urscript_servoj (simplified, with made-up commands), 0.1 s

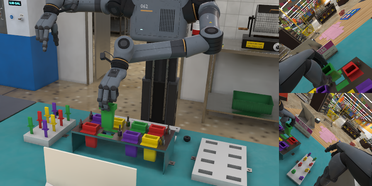R joints -33 83 35 134 70 -64 35, 463 -393 370, 0 0 -100, 100 0 0, 71, tips 17 -13 122, 29 105 124, 6 44 75, -13 40 67. L joints 65 25 -76 86 32 -70 78, 633 -71 213, 2 0 -100, -100 9 -2, 27, tips 17 -23 123, 25 -67 125, 6 -66 125, -13 -42 57. Torso joints 840. Base. Camera 1538 260 622, -91 -22 -35, -25 97 4
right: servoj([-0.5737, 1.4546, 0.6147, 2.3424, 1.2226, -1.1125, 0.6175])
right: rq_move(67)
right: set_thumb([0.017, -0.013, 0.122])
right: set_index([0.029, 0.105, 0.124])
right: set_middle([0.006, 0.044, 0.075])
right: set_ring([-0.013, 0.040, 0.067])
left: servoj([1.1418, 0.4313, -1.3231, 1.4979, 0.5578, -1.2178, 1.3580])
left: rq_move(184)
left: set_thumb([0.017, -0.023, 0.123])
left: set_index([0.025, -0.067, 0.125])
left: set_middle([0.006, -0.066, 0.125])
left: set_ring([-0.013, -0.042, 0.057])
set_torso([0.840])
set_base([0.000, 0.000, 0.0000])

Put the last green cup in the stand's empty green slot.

right: set_index([0.029, 0.105, 0.123])
right: set_middle([0.006, 0.044, 0.076])
right: set_ring([-0.013, 0.040, 0.066])
left: servoj([1.1416, 0.4272, -1.3244, 1.4881, 0.5660, -1.2139, 1.3474])
left: rq_move(222)
left: set_thumb([0.019, -0.039, 0.120])
left: set_index([0.024, -0.060, 0.123])
left: set_middle([0.006, -0.057, 0.122])
left: set_ring([-0.013, -0.041, 0.057])
set_base([0.000, 0.000, 0.0001])
